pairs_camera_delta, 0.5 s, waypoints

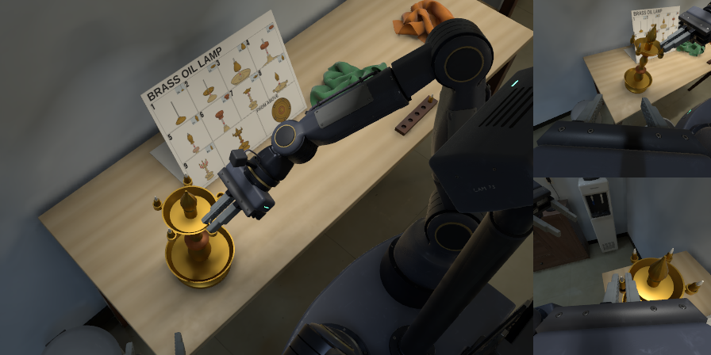R -105 86 1044, -70 68 22, -53 -71 47, 11. L -186 281 905, -18 -35 92, 98 -18 12, 69. Base. Camera 1199, 0 -55 -84

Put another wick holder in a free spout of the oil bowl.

R: position x=+0 y=+7 z=+10 rotation rx=+0.1 ry=+0.6 rz=+0.6 grip=-11 | L: position x=+0 y=+0 z=+0 rotation rx=+0.0 ry=+0.0 rz=+0.0 | base forward=+0 left=+0 turn_left=+0.0
